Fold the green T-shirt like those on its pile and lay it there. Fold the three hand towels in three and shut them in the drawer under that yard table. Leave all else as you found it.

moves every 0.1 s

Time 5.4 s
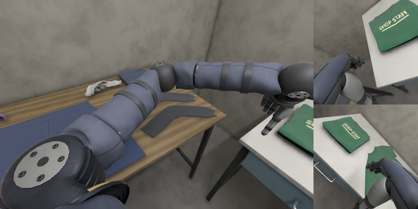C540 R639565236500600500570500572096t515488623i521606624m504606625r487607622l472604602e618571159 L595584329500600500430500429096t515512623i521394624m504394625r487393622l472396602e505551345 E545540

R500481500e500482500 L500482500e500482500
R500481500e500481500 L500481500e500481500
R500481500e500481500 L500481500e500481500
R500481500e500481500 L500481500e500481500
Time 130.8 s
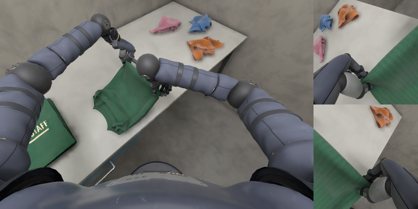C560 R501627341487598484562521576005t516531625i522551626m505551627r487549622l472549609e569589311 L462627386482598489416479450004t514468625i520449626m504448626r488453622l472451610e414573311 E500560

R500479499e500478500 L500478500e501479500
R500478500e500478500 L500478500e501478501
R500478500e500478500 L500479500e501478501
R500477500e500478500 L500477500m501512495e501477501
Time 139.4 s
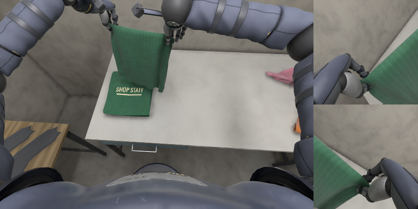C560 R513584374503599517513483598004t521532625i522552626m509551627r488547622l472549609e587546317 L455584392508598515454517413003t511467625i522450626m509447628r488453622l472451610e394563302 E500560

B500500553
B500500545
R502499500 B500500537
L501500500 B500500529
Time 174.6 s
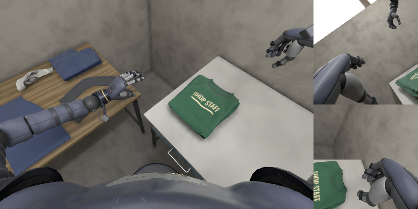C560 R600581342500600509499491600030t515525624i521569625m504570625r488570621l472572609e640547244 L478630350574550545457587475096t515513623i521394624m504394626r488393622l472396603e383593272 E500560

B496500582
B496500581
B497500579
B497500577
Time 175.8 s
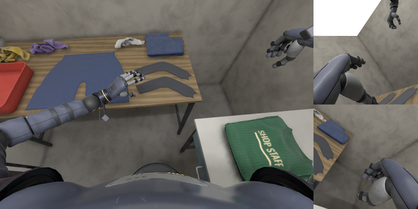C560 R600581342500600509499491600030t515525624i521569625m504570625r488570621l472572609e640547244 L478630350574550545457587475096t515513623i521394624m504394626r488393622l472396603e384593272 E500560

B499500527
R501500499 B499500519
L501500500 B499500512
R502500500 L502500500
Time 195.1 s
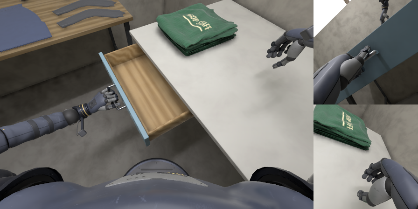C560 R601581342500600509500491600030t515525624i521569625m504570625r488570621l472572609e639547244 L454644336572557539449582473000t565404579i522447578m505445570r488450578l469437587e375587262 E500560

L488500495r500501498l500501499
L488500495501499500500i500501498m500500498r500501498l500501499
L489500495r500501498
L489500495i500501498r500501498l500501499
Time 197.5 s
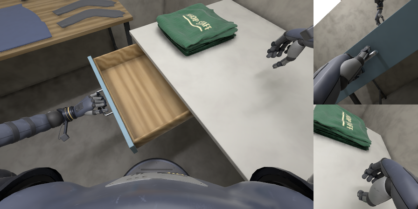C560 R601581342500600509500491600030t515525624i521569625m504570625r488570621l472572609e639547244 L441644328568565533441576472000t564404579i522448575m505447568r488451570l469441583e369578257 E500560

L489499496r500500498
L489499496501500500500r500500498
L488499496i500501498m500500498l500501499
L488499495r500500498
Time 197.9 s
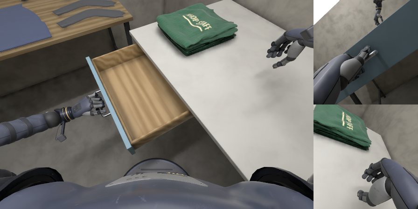C560 R601581342500600509500491600030t515525624i521569625m504570625r488570621l472572609e639547244 L439644327568566532440575472000t564404579i522448574m505447567r488451569l469442582e369577256 E500560

L488499495500499499500
L488499496i500501498m500500498r500500498
L489499496l500501499
L488499496i500501498r500500498
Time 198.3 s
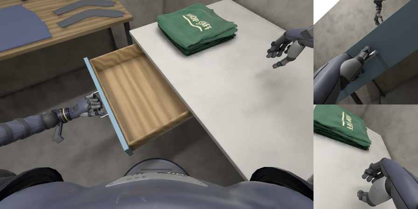C560 R601581342500600509500491600030t515525624i521569625m504570625r488570621l472572609e639547244 L436644326567566532440575471000t564404579i522448574m505448567r488451568l469443582e368576255 E500560

L488499496501500499500m500500498
L488499496i500501498r500500498
L488499496501499499500l501501499
L488499495i500501498m500500498r500500498
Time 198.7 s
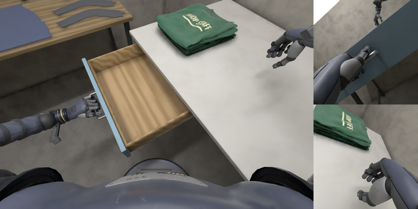C560 R601581342500600509500491600030t515525624i521569625m504570625r488570621l472572609e639547244 L434644324567567532440574472000t564404579i522449573m505448567r488451567l470443581e368575255 E500560

L488499495
L488499496i500501498l500501499
L488499496m500500498r500500498
L488500496i500501498
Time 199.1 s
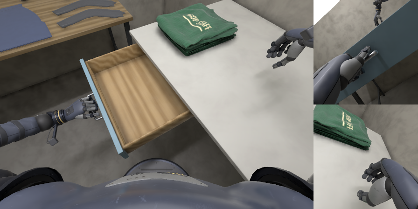C560 R601581342500600509500491600030t515525624i521569625m504570625r488570621l472572609e639547244 L432644323567567532440575472000t564404579i522449573m505448566r488451566l470444581e367574254 E500560

L488500496l500501499
L488499496i500500498m500500498r500500498
L488499496
L488500496i500500498l500501499
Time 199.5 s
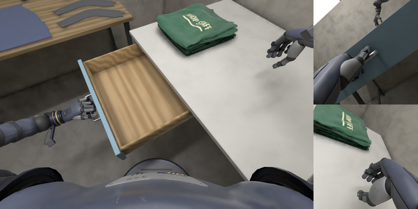C560 R601581342500600509500491600030t515525624i521569625m504570625r488570621l472572609e639547244 L430644322567567532440575472000t564404579i522449572m505449566r488451566l470445580e367573253 E500560

L488500496501499500500i500500498m500500498r500500498
L488499495
L488499495i500500498l500501499
L489499496500500499500m500500498
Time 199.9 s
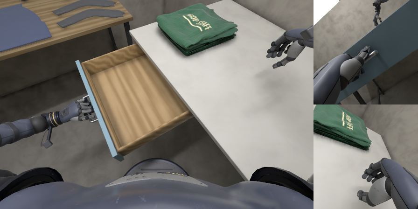C560 R601581342500600509500491600030t515525624i521569625m504570625r488570621l472572609e639547244 L428644320567567531439574472000t564404579i522448571m505449566r488451565l470446579e366572252 E500560

L489499496i500500498r500500498
L488499496l500501499
L488499495m500500498
L488499495i500500498r500500498
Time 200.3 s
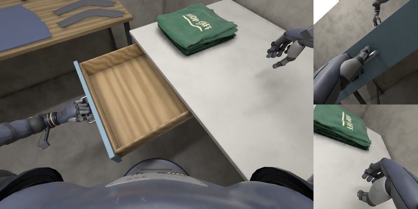C560 R601581342500600509500491600030t515525624i521569625m504570625r488570621l472572609e639547244 L426644319567568531438573472000t564404579i522448571m505449565r488451564l470447579e366571251 E500560

L488499496501499500500l500501499
L488499496m500500498
L488499496i500500498
L488499496500499499500l500501499
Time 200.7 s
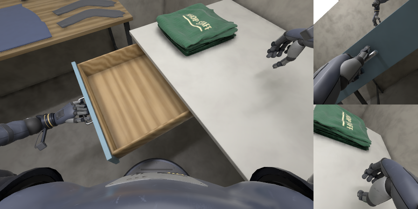C560 R601581342500600509500491600030t515525624i521569625m504570625r488570621l472572609e639547244 L423644318566569530438573472000t564404579i522448570m505449565r488450564l470448578e365570251 E500560

L488499496m500500498r500500498
L488499496i500500498
L488499496l500501499
L488499496501499500500m500500498
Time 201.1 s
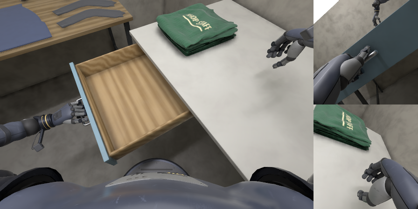C560 R601581342500600509500491600030t515525624i521569625m504570625r488570621l472572609e639547244 L421644317566569530437572471000t564404579i522448569m505450565r488450563l470449577e365569250 E500560

L488499496i500500498
L488499495l501501499
L488499495m500500498
L489499496
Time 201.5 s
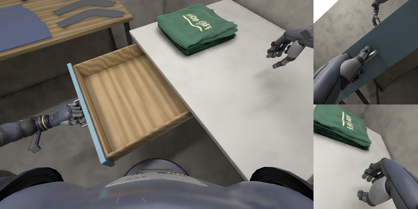C560 R601581342500600509500491600030t515525624i521569625m504570625r488570621l472572609e639547244 L419644315565570530437572471000t564404579i522448569m505450565r488451563l471450576e365568249 E500560

L489499496i500500498l500501499
L488499495500500499500r500500498
L488499495m500500498
L488499496l500501499
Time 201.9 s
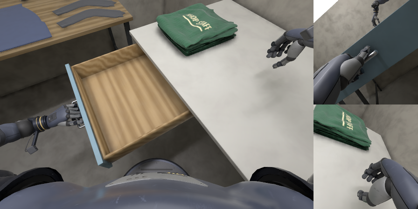C560 R601581342500600509500491600030t515525624i521569625m504570625r488570621l472572609e639547244 L417644314565570529436572471000t564404579i522448568m505450564r488451563l471451576e365568249 E500560

L488499496501499499500
L488499496m500500498
L488499496l500501499
L488499495i501500498
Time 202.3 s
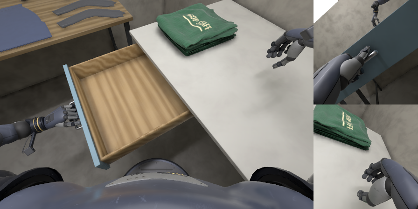C560 R601581342500600509500491600030t515525624i521569625m504570625r488570621l472572609e639547244 L415644313565570529436572471000t564404579i522448568m505450564r488451563l471451575e364567248 E500560

L488499495
L489499496m500500498l500501499
L490499497i500500498
hold
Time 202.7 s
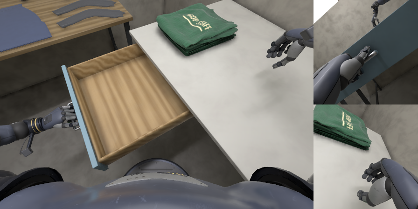C560 R601581342500600509500491600030t515525624i521569625m504570625r488570621l472572609e639547244 L413644312565570529436571471000t564404579i523447568m505450564r488451563l471452574e364567248 E500560

Ll500501499
hold
Li500500498
L492499498i500500503m500501504r500500503l500499502
Li499495521m500494527r500496523l499491510
L493499499i500479533m500474543r500482537l499484515
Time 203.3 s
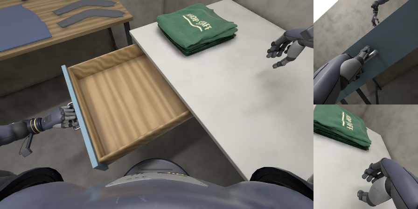C560 R601581342500600509500491600030t515525624i521569625m504570625r488570621l472572609e640547244 L413644312565570529436571471000t564404579i522447581m505450580r488451576l471447581e364566248 E500560

Li500472530m500466539r499475535l498483512
L499499500r499478519l497486507
L502499500m500486506l497490503
L504498502m500488503r499492503l498493502
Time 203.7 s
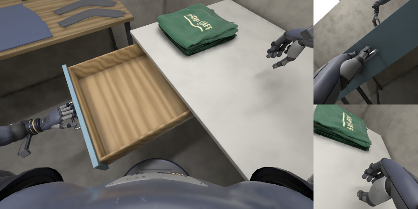C560 R601581342501600509500491600030t515525624i521569625m504570625r488570621l472572609e640547244 L412645312565569530437572471000t564404580i523420604m505425609r487427604l468429592e365566248 E500560

R501501499 Lm500489503l499497501
Lm500488503l501502500
Lm500486503l501504499
Lm499485503
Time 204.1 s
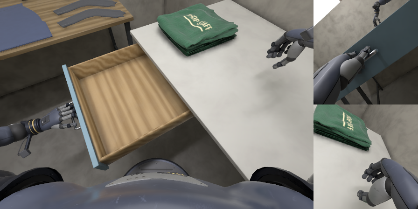C560 R601581342501600509500491600030t515525624i521569625m504570625r488570621l472572609e640547244 L412645312566569531437572471000t564404580i523420604m505423610r486422606l468430592e365567248 E500560

Lm499484502
Lm499482502
R501501501 Lm499481502
L506497503m499481502
Lm499481502l500501499
Ll500502499
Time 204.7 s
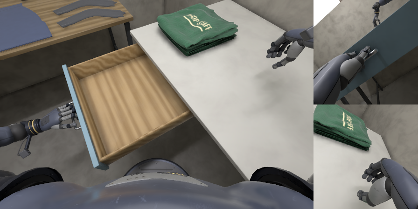C560 R601581342501600509500491600030t515525624i521569625m504570625r488570621l472572609e640547244 L412645311566569530438573471000t564404580i523420604m505419611r486422606l468430591e365567248 E500560

Lm499482501
Lm499482501
L506496503501500500500m499481502
L507497503502499498500l500503499
L507497504503499495500
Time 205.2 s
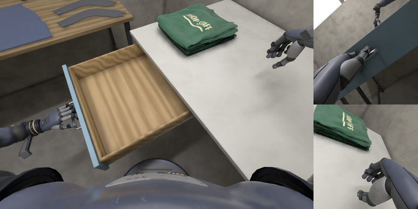C560 R601581342501600509500491600030t515525624i521569625m504570625r488570621l472572609e640547244 L412645311568566532440575472000t564404580i523420604m504418611r486422606l468430591e365568248 E500560

L507496504504498492500m500481501l501503499
L507496504505498490500m500481501
L507496504506497490500
R501500500 L507495504506497489500
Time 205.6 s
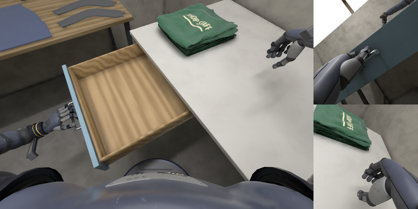C560 R601581342501600509500491600030t515525624i521569625m504570625r488570621l472572609e640547244 L414644312576552538453585477000t564404580i523420604m505416611r486422606l468430592e367574250 E500560

L508493504506497489500l501504498
L508491504506496489500
L507488505507496489500m499485502
L506485504506496492500l500502497
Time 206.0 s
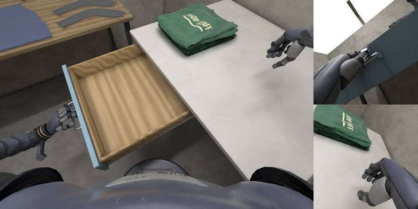C560 R601581342501600509500491600030t515525624i521569625m504570625r488570621l472572609e640547244 L416641313583535543470594483000t564404580i523420604m505413610r486422606l469433592e371582251 E500560

L504483503504496496500m499487503l500501497
L503482502m500488503
L502484502501497501500l500501498
L503486502500498502500m500493503l500499501
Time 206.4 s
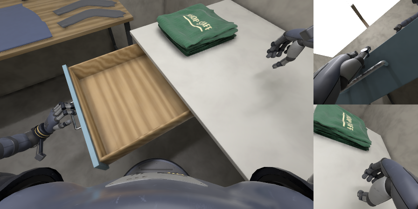C560 R601581342501600509500491600030t515525624i521569625m504570625r488570621l472572609e640547244 L416635314582531548473595484000t564404580i523420604m505409612r486422606l469434589e369579250 E500560

L502485501499499503500m500495502l500498502
L500486500498500504500m500497502
L498487498497500506500m500498502
L495489496497500506500m500500501
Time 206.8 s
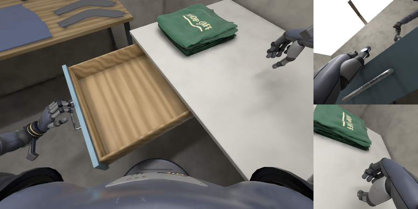C560 R601581342500600509500491600030t515525624i521569625m504570625r488570621l472572609e640547244 L414630313579538547467592481000t564404580i523420604m505407614r486422606l469432591e366571247 E500560

L492491495497500505500m500502501
L490493494497500505500m500507498
L490495494497500504500m500507498
L490496494498501503500m500505498
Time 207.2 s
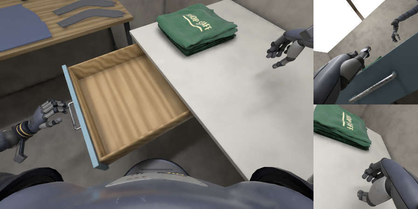C560 R601581342500600509500491600030t515525624i521569625m504570625r488570621l472572609e640547244 L410627311577545545461589477000t564404580i523420604m505414612r486422606l469432591e364563244 E500560

L489496494498500503500
L489497494498500503500m500501499
L491498494499500503500
L493499496499500502500
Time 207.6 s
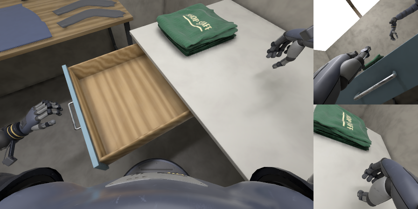C560 R601581342500600509500491600030t515525624i521569625m504570625r488570621l472572609e640547244 L405626308575550544457587475000t564404580i523420604m505416611r486422606l469432591e363559243 E500560

L494499497499500501500
hold
L499500500500500501500
hold
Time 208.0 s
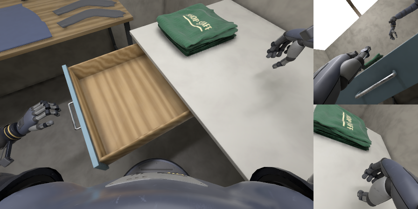C560 R601581342500600509500491600030t515525624i521569625m504570625r488570621l472572609e640547244 L404626307574551544456586475000t564404580i523420604m505416611r486422606l469432591e363558242 E500560

L500500500
hold
R500498500 L500498500
R500494500e500495500 L500494500e500495500
R500489500e500489500 L500489500e500489501
